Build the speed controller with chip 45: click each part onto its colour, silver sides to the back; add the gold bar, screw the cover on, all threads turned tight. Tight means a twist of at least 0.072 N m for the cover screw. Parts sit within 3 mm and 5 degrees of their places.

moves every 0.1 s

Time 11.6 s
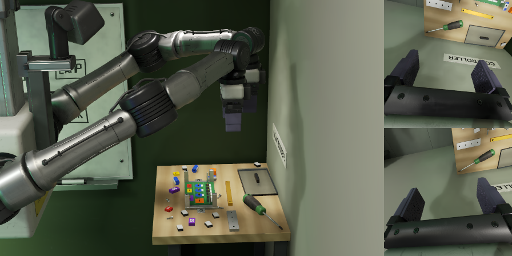C520 R524633623500600500498500600094e475600558 L537632659500600500498500600094e465600696

hold
R500498500 L500498500
R500493500e500493500 L500493500e500493500
R500487500e500486500 L500486500e500486500
R500480500e500480500 L500480500e500480500
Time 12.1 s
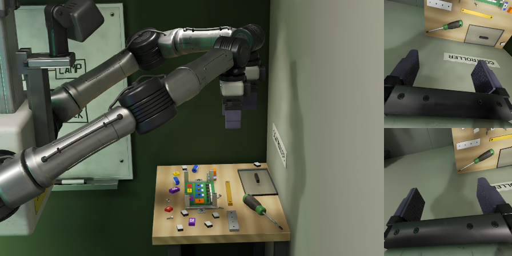C520 R523630623500600500498500600094e475597558 L537629659500600500498500600094e465597696

R500476500e499479501 L500476500e500478499
R500474500e499478501 L500475500e500478499
R500476500e499478501 L500476500e500478499
R500480500e500479500 L500479500e500479500
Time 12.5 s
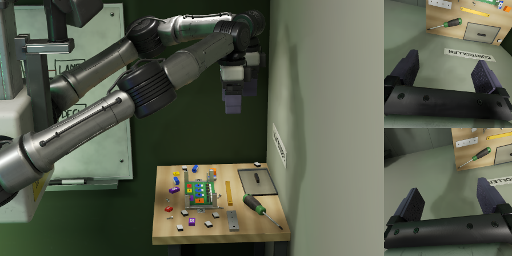C520 R524619623500600500498500600094e475588558 L537619659500600500498500600094e465588695

R500480500e500480500 L500480500e500479500
R500480500e500480500 L500480500e500480500
R500480500e500480500 L500480500e500480500
R500480500e500480500 L500479500e500480500
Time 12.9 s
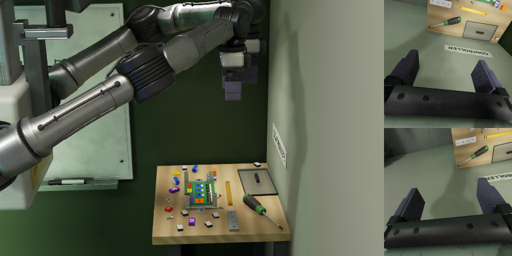C520 R523611623500600500498500600094e475579559 L537611659500600500498500600094e465580695

R500481500e501480500 L500481500e500481501
R500480500e500479500 L500480500e500480500
R500480500e500480500 L500481500e500480500
R500480500e500481500 L500480500e500480500
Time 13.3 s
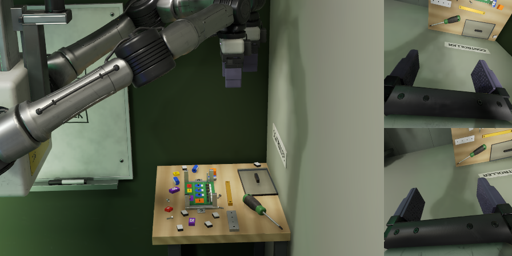C520 R524603623500600500498500600094e475571558 L537602659500600500498500600094e465571695

R500481500e501481500 L500481500e500480500
R500481500e501480500 L500481500e500480501
R500484500e501480498 L500484500e500481502
R500490500e501486498 L500490500e500486502
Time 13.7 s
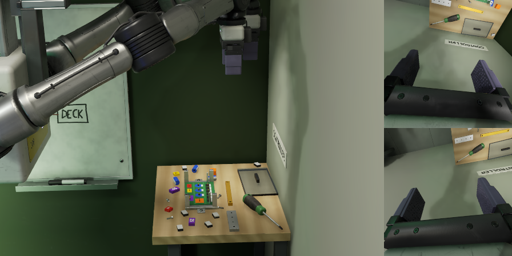C520 R524595623500600500498500600094e475563558 L537595659500600500498500600094e465563696

hold
R500500500
hold
hold
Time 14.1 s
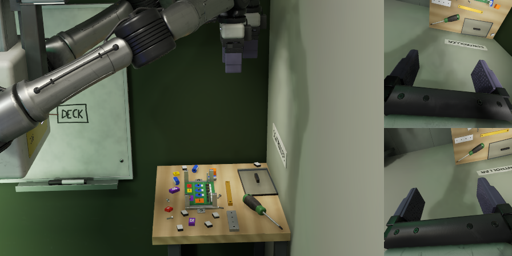C520 R524594623500600500498500600094e475562558 L537594659500600500498500600094e465562696

hold
L495503505
L489508513
L479516523
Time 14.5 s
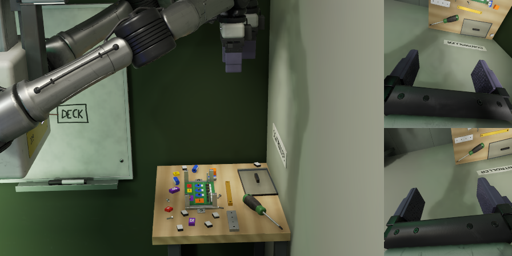C520 R524594623500600500498500600094e475561558 L535595661500600500498500600094e463562699

L471522529
L467528523499503500500
L467533511499505499500e476512534
L468538494498508498500
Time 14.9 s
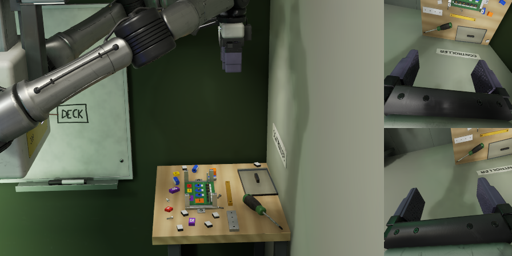C520 R524594623500600500498500600094e475562558 L523607670501600499501501600094e454567715

L469540482498511498500
L470543475498512498500
L470543473497512498500
L470543473497513497500e498514508
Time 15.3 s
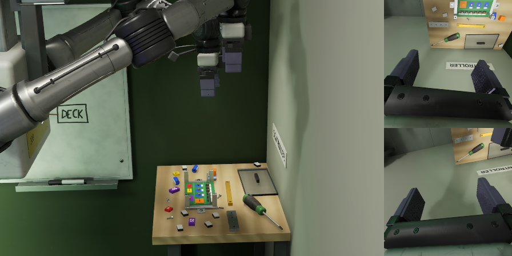C520 R524594623500600500498500600094e475562558 L510624662504600496517503598094e451574722

L469542474498513497500e500512505
L470542474498512497500e503515503
L470543473498512497500e505517502
L469543473498512497500e508516498
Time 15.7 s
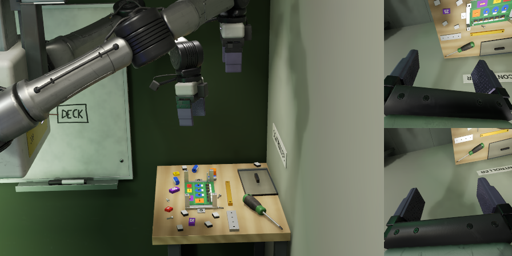C520 R524594623500600500498500600094e475561558 L497642651508599492535505594094e452580723

L469543473498512497500e511516495
L470543474498512496500e513518493
L470542474498512496500
L470542474498513496500
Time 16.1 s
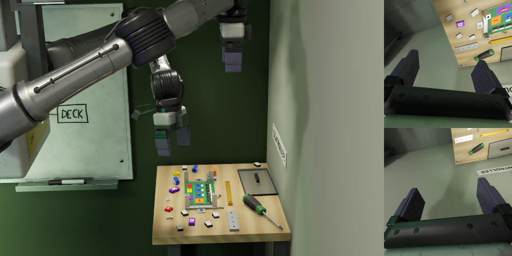C520 R524594623500600500498500600094e475561558 L484660641512599488551505586094e457588720

L469543473499513496500
L470543473499512496500
L470542474499512496500
L471541475499511496500e519535476
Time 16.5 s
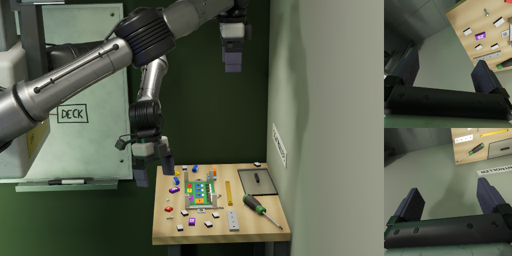C520 R524594623500600500498500600094e475561558 L471678630515598484566503575094e465601712

L472539476499511496500e517535475
L478530481499509497500
L486519488499506498500
L494509495
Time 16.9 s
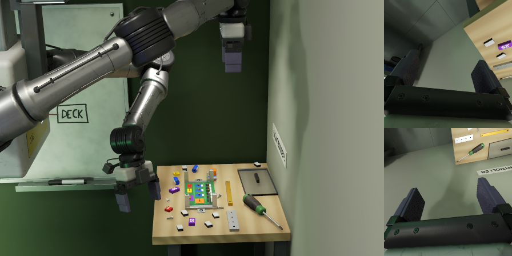C520 R524594623500600500498500600094e475561558 L462691622517597481575500566094e470613704

hold
L500500500
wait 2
R500501501
R499503504502500501500
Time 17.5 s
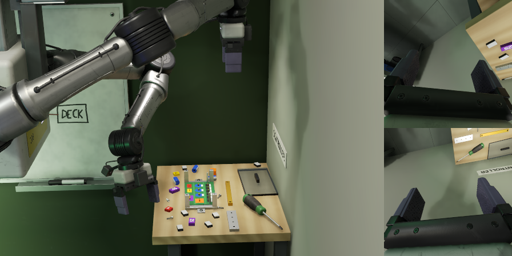C520 R524594623500600500498500600094e476561558 L461691622517597480575500566094e470614704

R498506508504500502500
R497509511507500502500
R496511516509500503500
R494513520512500504500e505509498
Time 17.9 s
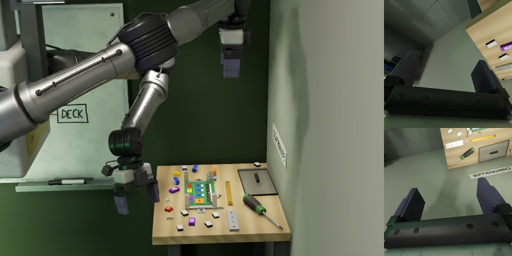C520 R522598628496599511498489599094e477564557 L461691622517597480575500566094e470614704

R492515525514500506500e504510499
R490516527516502507500e506513497
R488516530518503508500e508517496
R487514533520504509500e508519495
